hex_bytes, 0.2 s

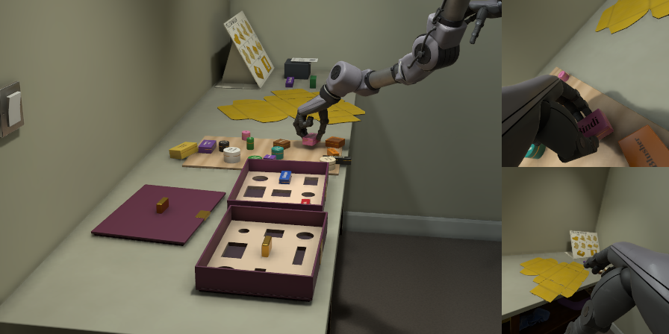R 654 342 2242, -56 82 6, -43 -36 83, 96, tips 15 -12 123, 26 105 124, 5 106 125, -16 106 122, -40 102 103. L 184 630 2074, 0 100 0, 86 0 -51, 29, tips 15 -26 124, 23 -70 125, 5 -70 125, -11 -40 60, -27 -38 55. Base. Camera 676, 0 33 94, 100 0 0

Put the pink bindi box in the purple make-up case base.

8008008008008008000008008008008008008008008008008008008008008008007C981C697800800800D8F8008008008008008008008008008008008008008007F3800800800
